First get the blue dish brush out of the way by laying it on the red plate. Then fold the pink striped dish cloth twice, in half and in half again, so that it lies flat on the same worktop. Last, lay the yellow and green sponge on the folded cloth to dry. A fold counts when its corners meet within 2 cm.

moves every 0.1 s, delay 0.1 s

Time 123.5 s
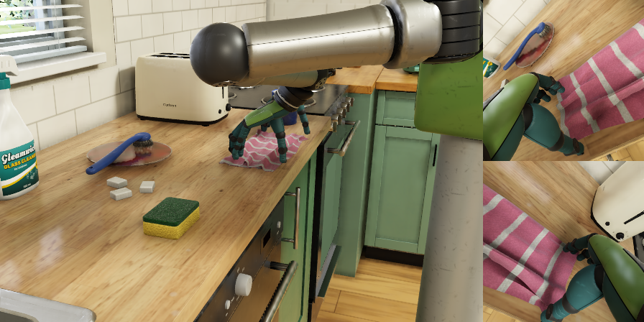C518 R528587586500600501406500534096t515487623i521604625m504609625r487605622l473599605e617537633 L510586529499600500594501466096t515508624i521398625m504394625r487397622l472400605e490523447

R499492500m500496500 Lt500506499
L499498500i500497499
hold
Ri500499500m500499500r500499500l499501500 L500500500t500497501i500501500m500501500l500499500
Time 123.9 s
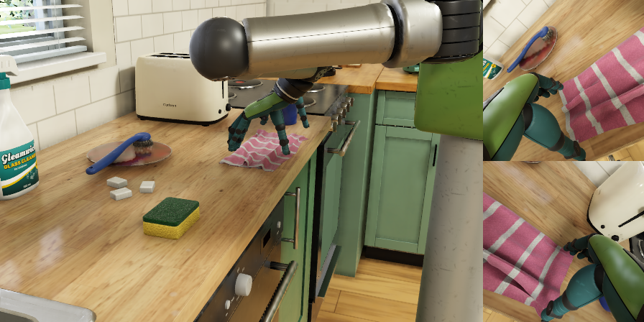C518 R528586586501600500406500534096t515488623i521605625m504606625r487606622l473601604e617536634 L509585528499600500594501466096t515512623i521395624m504394625r488393622l472399604e490522447

R500499498500496500500t500505501i500494501m500493500r500494500l499494503 L499500502500503500500t500489501i500506501m500506500r500506500l500506503
R501499496500491500500t500511501i500489500m500488500r500488500l499490505 L497500505500509500500t500484501i500511501m500512500r500512500l500510505e500493494
R502499495500487500500t500512501i500487500m500487500r500488500 L494499508500513500500t500487500i500508499m500512500r500511500l500508504
R502498494499484500500t500512500i500488500m499487500r500488500l500491502e508492504 L493498509500516500500t500489500i500506499m500512500r500511500l500509503
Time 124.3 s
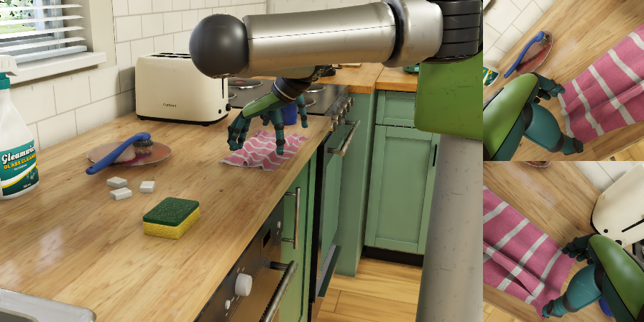C518 R528585585501600501403500522081t515498624i521593625m505594625r487595622l472592608e618535634 L508585530499600500590501456076t515497624i521407626m504405625r488404622l472407608e490520445

R502498493499482500500t500512500i500488500m499488500r500488500l500489501e507491504 L493498509501518499500t500488500i500507499m500512500r500511500l500511501
R502498493500482500500t500512500i500487500m500488500r500488500l500490500 L493499509501518499500t500486500i500512500m500512500r500511500l500513501
R502498493500483501500t500512500i500488500m500488500r500488500 L492499510500518500500t500488500i500511500m500512500r499511500l500511500
R502498493499483500500t500511500i500488500m500488500r500488500l500493499 L492498510500518500500t500490500i500512500m500512500r499512500l500510500
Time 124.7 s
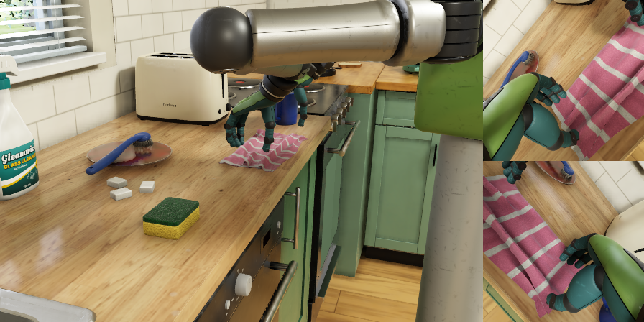C518 R529584582500600500400500496051t515512625i521578625m504579625r487580622l473579610e621532636 L505584535499600500574501433049t515483624i521418626m504419625r488417622l473422610e491518440

R502498493500483500500t500510500i500495500m500490500r500490500l500496500 L492498509501517500500t500493500i500512500m500511500r500512500l500503500
R501498493500483500500t500508500i500495500m500496500r500495500l500496500 L493499509500517499500t500498500i500505500m500505500r500506500l500503500
R502498494500483500500t500503500m500498500r500497500l500497500 L493499510500518499500t500498500i500505500m500504500r500505500
R502498494500483500500t500499500i500499500 L492498510500518500500t501496499i500503499e500491499
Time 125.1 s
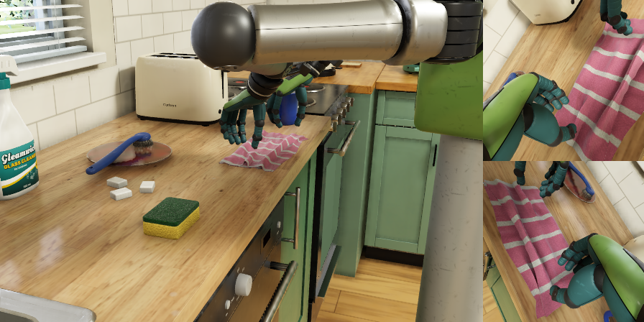C518 R530584579500600500405500470033t515523625i521570625m504571625r487571622l473574609e622530636 L502583539500600500554500416034t515477624i521428626m504429625r487428622l473427610e491516437

R502499493499483500500t500505499i500497500m500497500 L492498509500517500500t500499500i500503500e500490501
R501499493499483500500t500502500i500499500m500499500 L493499510500517500500t500494499i500504499m500502499e500492502
R501499493500483500500t500508499i500496500m500499500 L494499510501518500500t500501500i500500501m501500500e499493503
R500499492500482500500t500499500i500501500m500501500 L494499510501518500500m500499500
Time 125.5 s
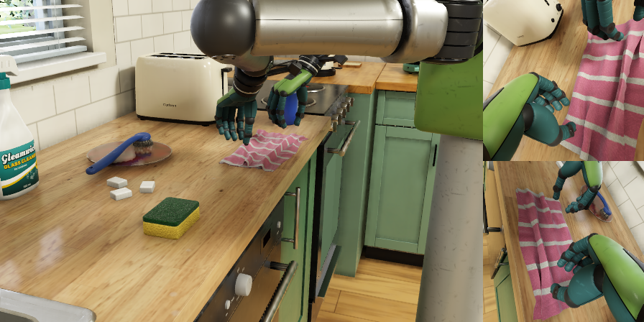C518 R530583575500600500415500447028t515526624i521568625m504569625r487570622l473572609e620529636 L499583543500600500530500405026t515473624i521432625m504431625r487430622l473428610e491512438

R500499492500482500500t500499500 L495499510500518500500i500499500
R500500493500483500500 L496500510500518500500
R500500490501484501500e490499497 L497500512500517500500
R498500486502486503500e488499497 L498501515500515500500
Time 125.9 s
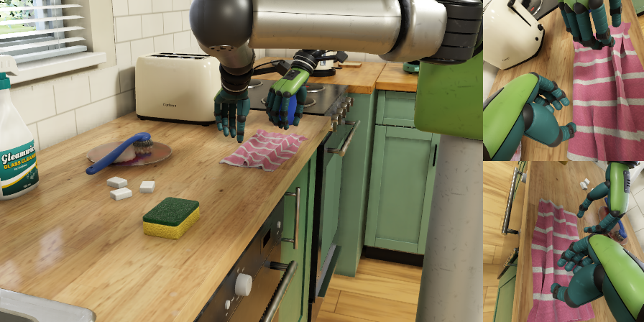C518 R530583572500600500432500427029t515525624i521569625m504569625r487570622l473572609e616529635 L498583548500600500504500400030t515475624i521431625m504430625r487430622l473428610e490510443

R496501481502487504500e485501495 L501502520500515500500
R495503477503486505500 L505503524500517500500
R493503475503485505500 L507504525500518500500
R492503475503484505500 L508505525500517500500
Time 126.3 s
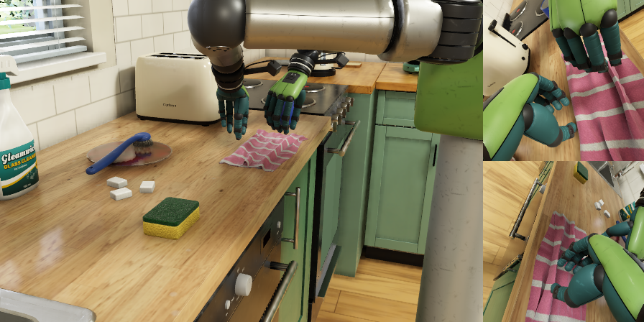C518 R528584562492600504449500414029t515525624i521569625m504569625r487570622l473572609e609530632 L499584558500600500479500402030t515476624i521431625m504430625r487430622l473428610e489513453

R493503479503486505500 L507504522500515500500
R496502485502491503500 L506503516500511500500
R498501491501495502500 L504501509501506500500e500502511
hold
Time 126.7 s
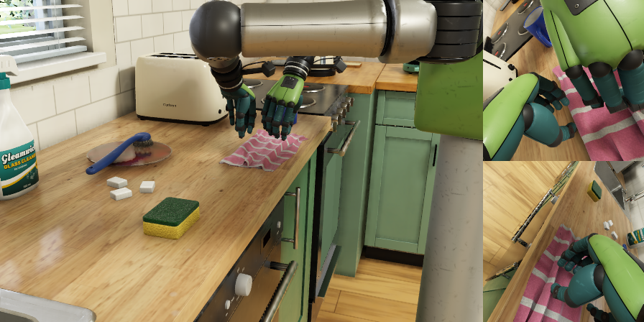C518 R525585555487599506463500407029t515525624i521569625m504569625r487570622l473572609e602531629 L502585565501600500463500407030t515476624i521431625m504430625r487430622l473428610e489517462

hold
hold
R500501500 L500501500
R503503499499500501500 L500503500
R506506498499500503500 L501505499
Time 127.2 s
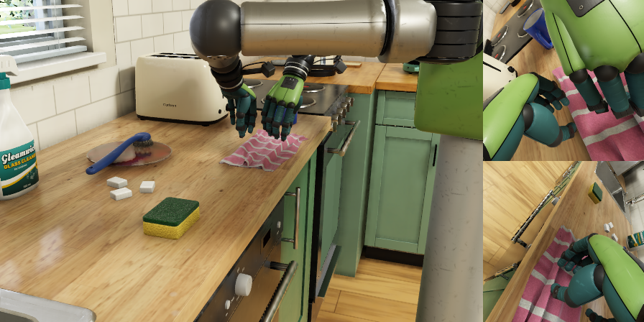C518 R525585555486599505463500407029t515525624i521569625m504569625r487570622l473572609e603532630 L502585565501600500463501407030t515476624i521431625m504430625r487430622l473428610e489516462

R507509498499499504500 L502509499
R506510498499499504500 L502512499
R499510501 L502512499
R492509504 L503510499
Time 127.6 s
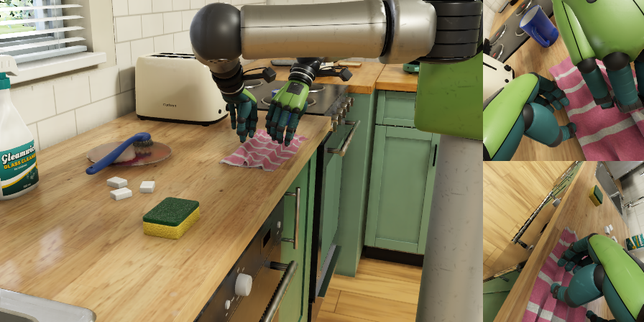C518 R527589554481598504464497407029t515525624i521569625m504569625r487570622l473572609e606535630 L503589565501600500463500407030t515476624i521431625m504430625r487430622l473428610e489519462

R489509504 L502508499
R489508504 L500506500
R490507503 L500504500
R492505503 L500504500
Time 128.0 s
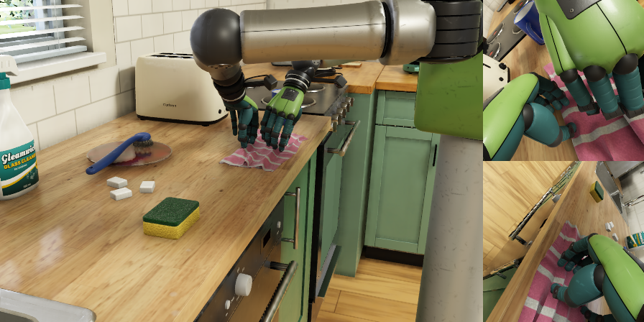C518 R523592556481598504464497407029t515525624i521569625m504569625r487570622l473572609e604537629 L503592565501600500463500407030t515475624i521431625m504430625r487430622l473428610e489520462

R496503502 Lt500501501
Re499497501
hold
Rt499499500
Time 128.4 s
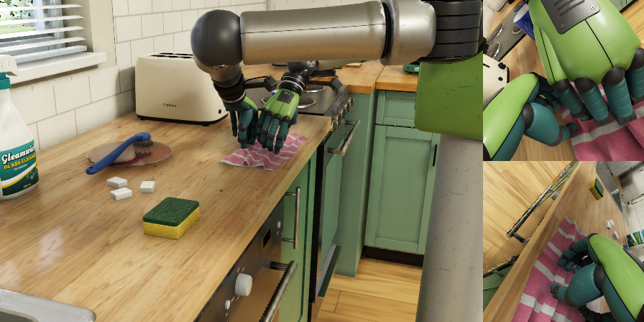C518 R521593557481598504464497407029t515525624i521569625m504569625r487570622l473572609e603537629 L503593565501600500463501407029t515475624i521431625m504430625r487430622l473428610e489520462

Li500499500
Li500499501
R498499501
R497497501t500499501 L500503499
R497498501
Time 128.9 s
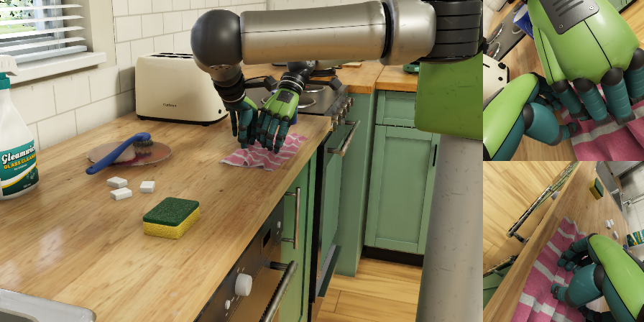C518 R521593557481598504464497407030t515524624i521569625m504569625r487570622l473572609e603536628 L503593565501600500463501407029t515475625i521432626m504430625r487430622l473428610e489520462

R497500501 Li501498500
R498503501 Lt499502500
R500504500
R502503499t500501499
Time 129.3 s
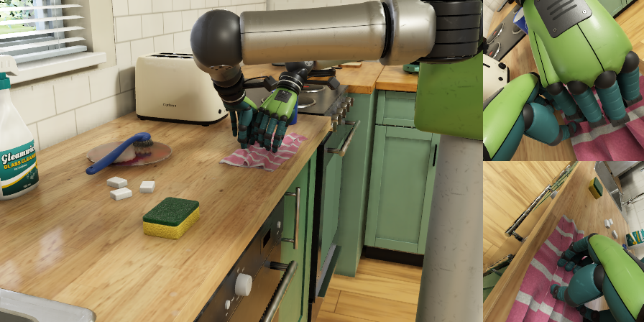C518 R520593557481598504464497407030t515524625i521569625m504569625r487570622l473572609e603537628 L503593564501600500463501407030t515475624i522431625m504430625r487430622l473428610e489520462

R504503499 L500503500
R508503497
R511502495t502500500 Li499498500m500501500
R513502495 Lt500502500
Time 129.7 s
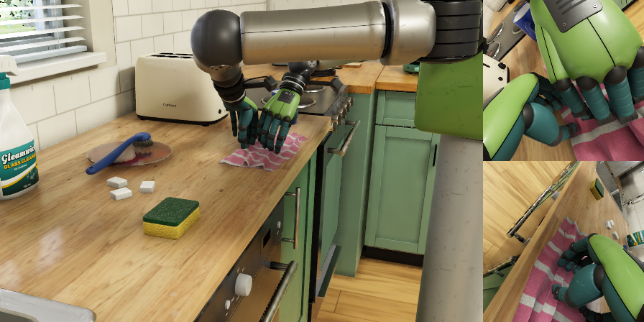C518 R523593556480598504464497407029t513525624i521569625m504569625r487570622l473572609e604537629 L503593565501600500463501407030t515475624i521431625m504430625r487430622l473428610e489520462

R514502495t503500500
R514501495 Lm500500501
R513501495 Li500499501
R510501496t503499501
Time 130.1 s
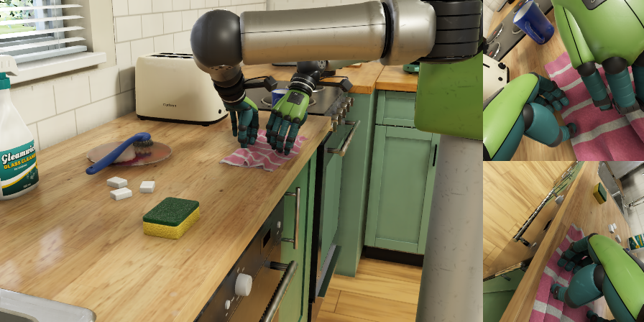C518 R529594554481598504464497407029t514525624i521569625m504569625r487570622l473572609e607537630 L503593565501600500463501407030t515476624i521430625m504431625r487430622l473428610e489520462

R507501497
R504501498
Lm500499500
hold
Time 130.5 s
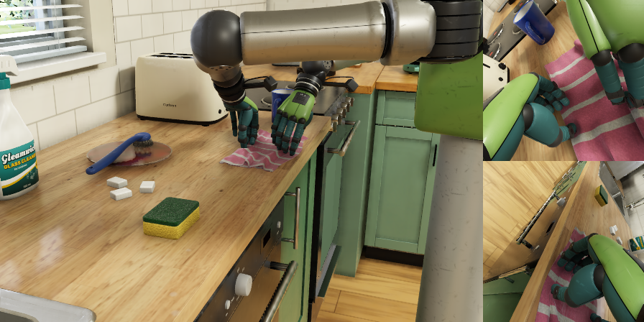C518 R530593553481598504464497407030t514524624i521569625m504569625r487570622l473572609e608537630 L503593565501600501463501407030t515476624i521431626m504431625r487430622l473428610e489521462

hold
Rt504499500 Li501499500
R501501499503501502500 Lt500501501
R502501498509502506500 Lm500499500
R501500498510502507500e495494500 Lt500500501
R497500501t501500500 Li500499500
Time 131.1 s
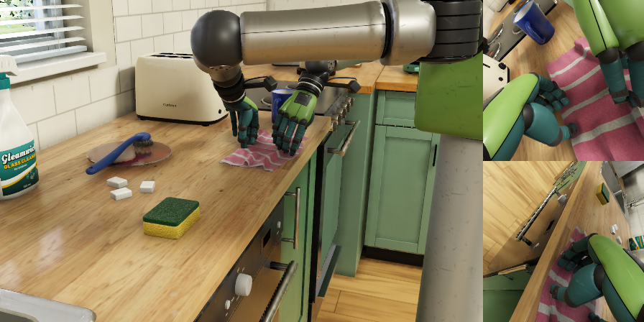C518 R531593553475596514462503408030t518524624i521569625m504569625r487570622l473572609e607536630 L503593565501600501463501407030t515476625i522431626m504431625r487430622l473428610e489520462

R493500503t498501500 Lt500501500
R492501504t497501500
R493501503
Rt499500500 Li499499500
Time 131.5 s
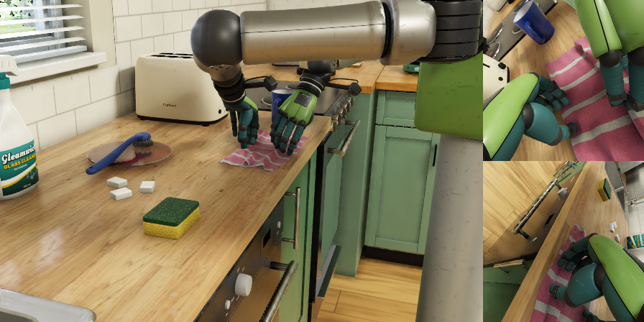C518 R528593554474595515462504408029t516524624i521569625m504569625r487570622l473572609e606535630 L503593565501600500463500407030t515475625i521430625m504430625r487430622l473428610e489520462

R498498501i500501500 L500502499
R499493501 L500498499t500501500m500501500
R498490500500500499500 L501493499
R498488501499500498500 L503487499i500501500
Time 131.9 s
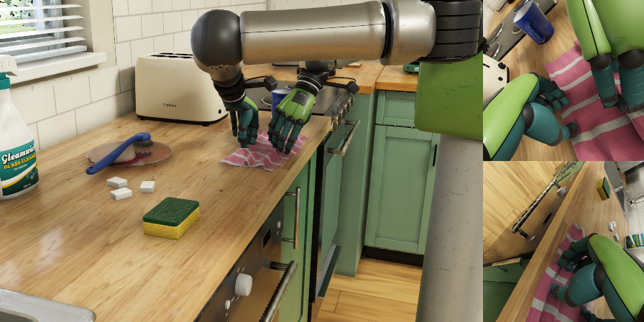C518 R527591554475596515462504408030t515524624i521569625m504569625r487570622l473572609e605534630 L504591564501600500463500407031t515476625i521430625m504431625r487430622l473428610e489520462

R497490501496500494500 L504486499m500499500
R495494503494500489500 L504490499t500499500m500499500
R493498503493499487500 L504495498
R493498503492499487500 Le500495501
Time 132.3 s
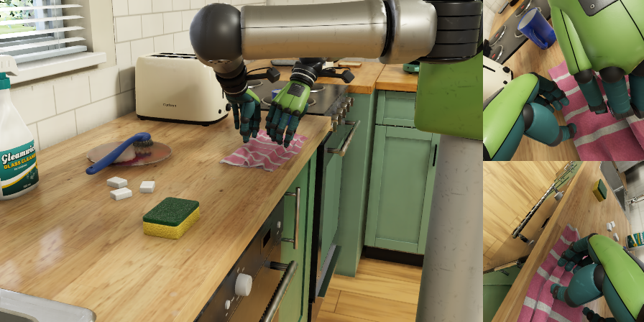C518 R526588555488599507463502407030t515524624i521570625m504569625r487570622l473572609e602532629 L505587564501600500463500407030t515476625i521431625m504430625r487430622l473428610e489517460

R496498502494500490500
L500500501
hold
hold
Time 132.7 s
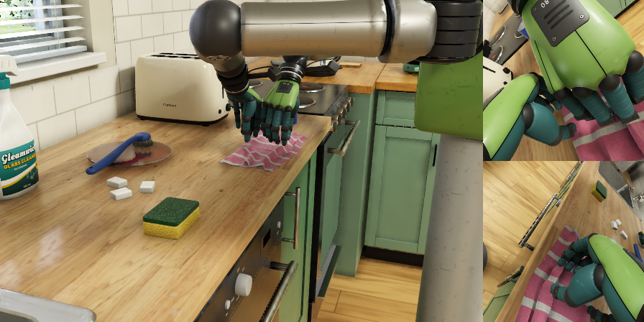C518 R525588555497600501463500407030t515524624i521570625m504569625r487570622l473572609e600533628 L505587564501600500463500407030t515475625i521431625m504430625r487430622l473428610e489516461

R498504500499500501500t500498500i500501500m500501500r500501500l500501500 L500503501t500502500i500499500m500499500r500498500l500499500
R496507500497500501500 L499506501501500500500
R497509500497500501500 L499508501
R499509499498500501500 L500508500501500500500
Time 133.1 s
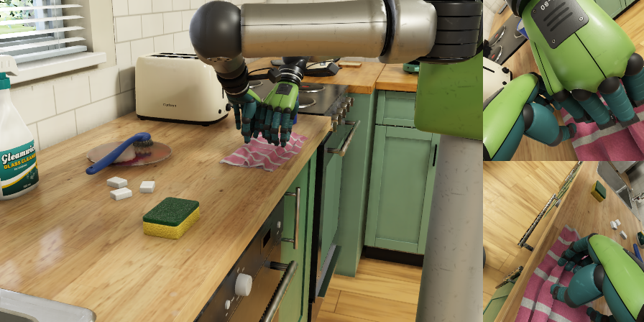C518 R524590555496600499463497407032t515523624i521570625m504570625r487571622l473573609e601535628 L505589564501600501463501407032t515477625i521430625m504430625r487428622l473427610e489518461

R501508499 L501508500
R502507499 L501508499
R502506499 L501506499
R502506499 L501505500
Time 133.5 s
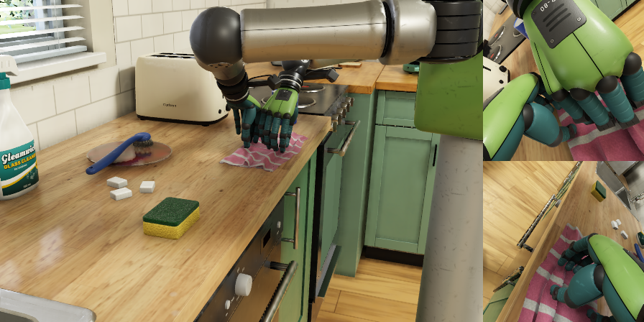C518 R525593555495600498463496407033t515523624i521570625m504570625r487571622l473573609e601537627 L506592564501600502463502407033t515477625i521430625m504429625r487428622l473427610e489520461

R502504500m500501501e500498501
L500503500
Rt501500500 L500503499
Lt500499500
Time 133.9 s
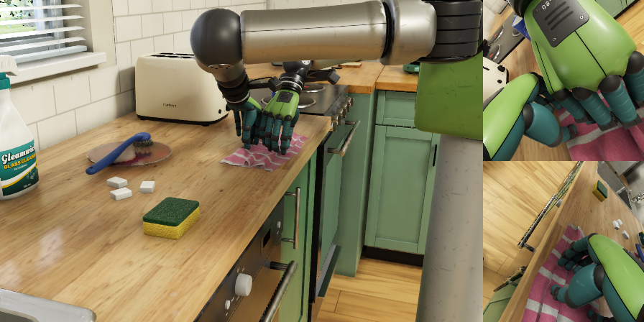C518 R525593555495600498463496407033t514523624i521570625m504571625r487571622l473573609e601536628 L506593564500600502463502407033t515478625i521430625m504429625r487428622l473427610e489520461

hold
Rt502500500
hold
R500505500500500499500 L500504500
R500506500501500498500t502500501 L500506500499500500500
Rm501500500
R501506500
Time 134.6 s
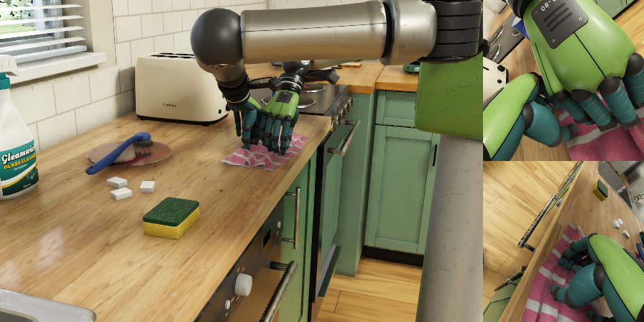C518 R525593555496600499463498407033t515523624i521570625m504571626r487571622l473573609e601536627 L506593564500600501463501407033t515478625i521430625m504430625r487428622l473427610e489520462

L500506499
Lt501498499i501499500
Rt502499500
Lm500499500
Lt500498500
Rm499500499 Lt500499500r500503500l500502500
R501506499500500499500 L501506499500501499500t500494500i500503500m500501500r500506500l500506500
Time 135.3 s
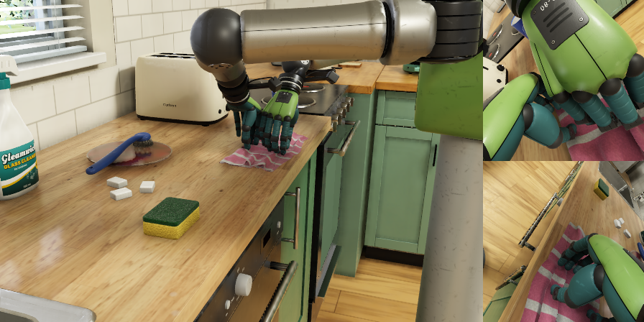C518 R525594555496600499463498407033t515523624i521570625m504571625r487571622l473573609e600536627 L506593564500600501463501407033t515477624i521430625m504429625r487429622l473427610e489520462

R501506499501500499500m499500500 Lt501489498i499505499m500503499
R501506500501499499500 Lt501486498i499506499m500504500
R501506500t502502500i500498500m500499500r500497500l500498500 Lt501486497i500507498m500504499r500502500l500502500
Rt501504500i500496500m500496500r500495500l500495500 L500506500t501486496i500508498m500505499r500502500l500502500
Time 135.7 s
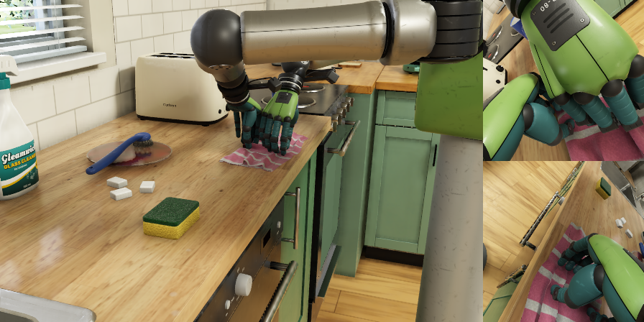C518 R525594555497600501463500407032t515523624i521570625m504571625r487570622l473573609e600536627 L506593564501600501462501407016t516466622i521435624m504433624r487434622l473433610e489520462

Ri500496500r500495500 L500506499t501489496i500508498m500505499r500503500l500503500
R501506500i500496500r500495500l500495500 L500506498t501492498i500507499m500504500r500504500l500503500
Rt501504500i500496500m500496501r500495500l500495500 L499506498m500503500l500503500
Rt501505500i500496500r500495500l500495500 L499506498t500496499i500505499m500503500r500503500l500503500
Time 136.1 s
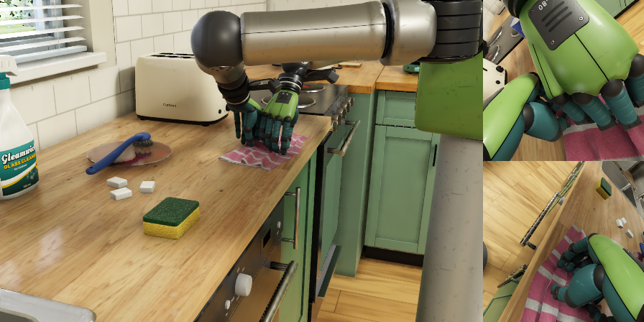C518 R525594555497600501463500407027t514524624i521565625m504567625r487564622l473566609e600536627 L506593564501600502463502407002t517457620i521441623m504439623r487438622l473436610e489521462

R501506500499500500500i500495500m500496500r500495500l500495500 L499507498t500495498i500506499m500503500r500503500l500503500
Rt501506500i500495500m500495500r500495500l500495500 Lt500494498m500503500
Rt501501500i500495500r500494500l500495500 L499507497500500500500i499506499r500502500l500502500
R500506499498500500500i500495500m501496500r500494500l500495500 Lt500493498i499507499m500503500r500502500l500502500
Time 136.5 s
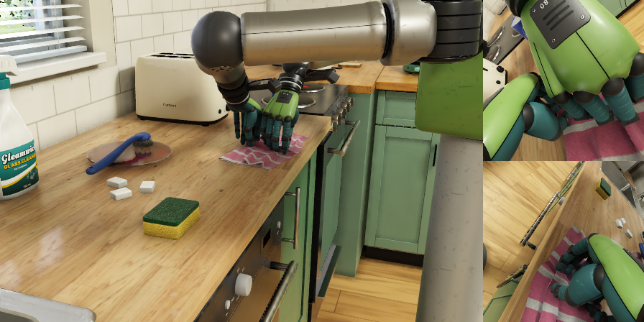C518 R525594555496600501463499407019t514526625i521559625m503562625r487557622l473560609e600536627 L506593565501600503463503407000t517457620i521441623m504441623r487441622l473439610e489521461

Ri500495500m501495500r500494500l500495500
Ri500495500r500494500l500495500 L499508498499500500500t501492497i500508498m500503499r500502500l500502500
Ri500495500m500496500r500494500l500494500 Lt501491497i500509498m500504500r500502500l500502500
R501506500498500500500i500494500m500495500l500494500 L499507497499500500500m500504499l500502500
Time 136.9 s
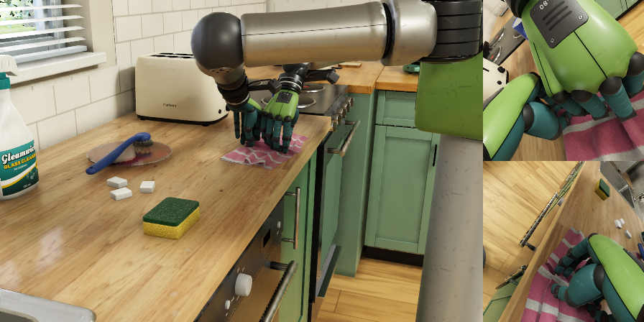C518 R525594554496600500463498407016t514525624i521553626m504557625r487550622l472553610e600536627 L506593564502600503463504407000t517457621i521442624m504442624r487444622l473442610e489521461

Ri500494499 L499507497500500500500r500502500
Ri500495499m500495500 Lt501489496i499510497m500504499r500502500l500502500
Rm500495500
Rm500495500 Lr500502500
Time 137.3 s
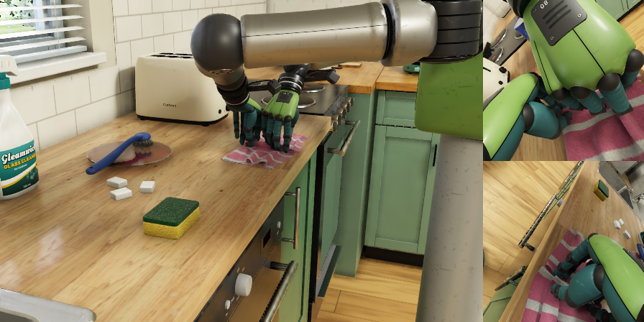C518 R525593555495600499463497407010t514525624i521547625m504552625r487547622l472549609e601536627 L506593564502600505463505407000t516457621i521442625m504443624r487446622l473444610e489522460

Rm500495500 Lt501488495i500511496m501505498l500502500
Rt502512498i499496498m500499499
Rt502521496i499492497m500498498
Rt503527492i499490495m500497497
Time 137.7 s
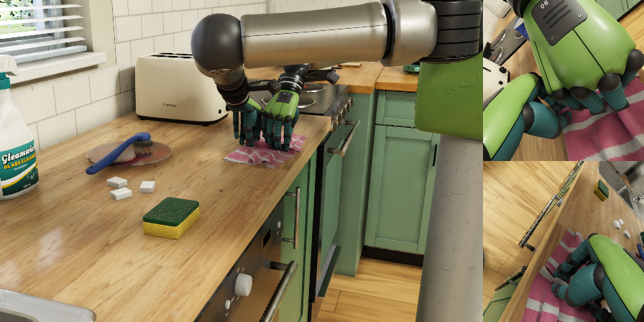C518 R525594555495600499463497407002t514529624i521544623m504549625r487547622l472549609e601536627 L506593564502600505463505407000t517457621i521442625m504444624r487447622l473446610e489522460

R500506500i499492496m500496498
Rm500495498
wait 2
R500502500 L499504498
R500498500 L499500498
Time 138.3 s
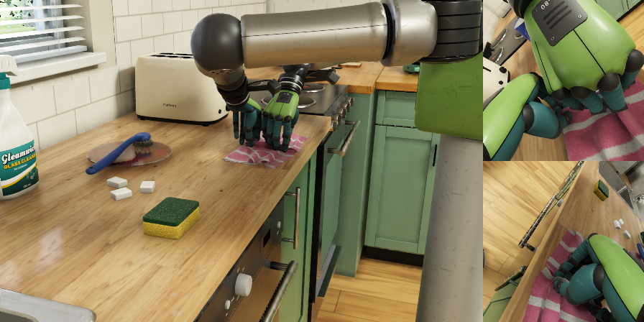C518 R525594555496600499463497407001t513532624i518547624m503548625r487548622l473549609e601536627 L506593564502600504463505407000t517457621i521442625m504444624r487447622l473446610e489522460

R499491500t504522493 L499493499
R499484500 L499486500
R499481501 L498482500
R498481501i501488495m501495498 L498482500
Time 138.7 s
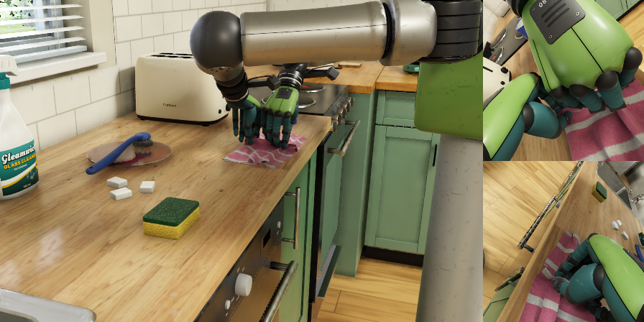C518 R525589555496600498463497407000t513532624i518547624m503548625r487548622l473549609e601534628 L505589564502600504463504407000t517457621i521442625m504444624r487447622l473446610e489519459

R498485500 L499485501
R499490500m501494497 L499490501
Rt504522492 L500495500
R500498500
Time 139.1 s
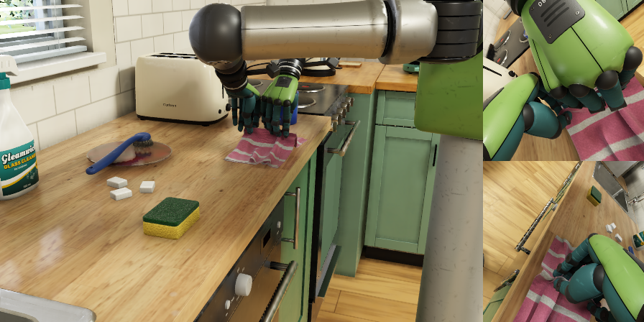C518 R524583555496600498463497407000t514534624i522546624m503548625r487548622l473549609e600532628 L505584564502600504463504407000t517456621i521442625m504445624r487447622l473446610e489517459

Rm501494497 L500500500
hold
hold
R500495501 L500495501
R500489502 L500488502e500492502
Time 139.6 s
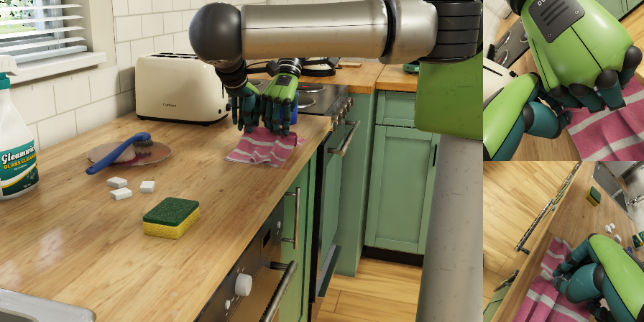C518 R524582555496600498463497407000t514534624i522546624m503548625r487548622l473549609e600532628 L505583564502600503463504407000t517456621i521442625m504445624r487447622l473446610e489517459

R501480504 L501479504e500488503
R502473505 L502472506e500486504
R502469506 L502468507e500485504
R501469507 L501467508e501484505
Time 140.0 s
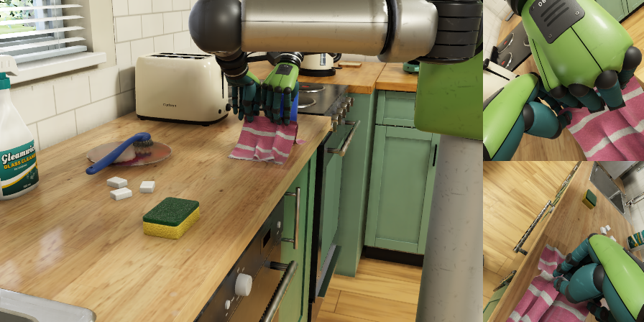C518 R525573557495600498463497407000t514534624i522546624m503548625r487547622l473549609e601527630 L505574566501600503463504407000t517456621i521442625m504445624r487447622l473446610e489511460

R500471510 L500469511500500499500e501486509
R499475514 L500474514e501489513
R498479519 L498478519e502491517
R497483520 L497483521
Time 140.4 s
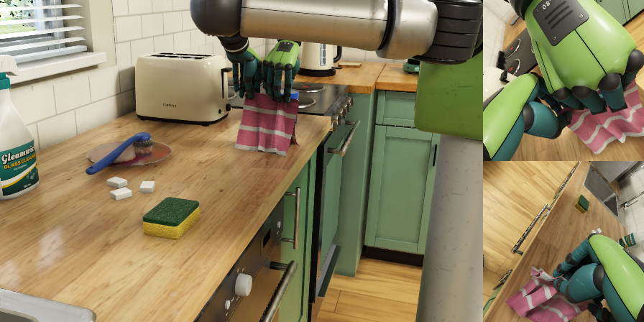C518 R525562562496600498463496407000t514534624i522546624m503548625r487547622l473549609e604522631 L506561571502600503463504407000t517456621i521442625m504445624r487447622l473446610e489506465

R497488517 L497488517
R498493512 L498492512
R499496506 L499496506
hold
